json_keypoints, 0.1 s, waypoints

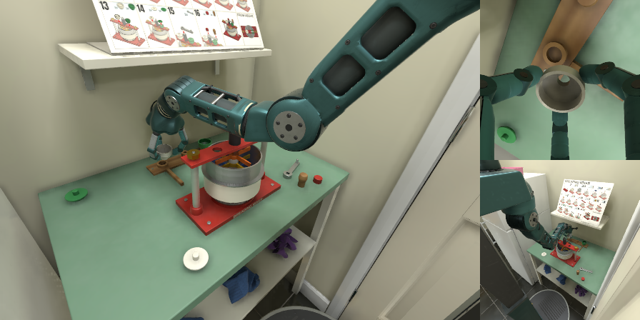R 611 205 884, 28 7 -96, -95 -13 -29, 45, tips 0 -29 152, 27 15 152, -28 16 152. Base. Camera 1 360 1237, 68 -50 -53, -55 -83 6
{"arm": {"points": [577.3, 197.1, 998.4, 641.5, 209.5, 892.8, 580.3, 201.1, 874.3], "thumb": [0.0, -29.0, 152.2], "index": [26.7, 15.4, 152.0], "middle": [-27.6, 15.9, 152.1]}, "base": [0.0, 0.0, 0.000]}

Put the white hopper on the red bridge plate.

{"arm": {"points": [517.5, 194.5, 1016.9, 588.0, 204.1, 917.0, 542.3, 200.3, 896.9], "thumb": [0.0, -15.1, 147.6], "index": [10.3, 5.8, 145.5], "middle": [-11.2, 6.3, 145.6]}, "base": [-0.1, 0.0, 0.000]}
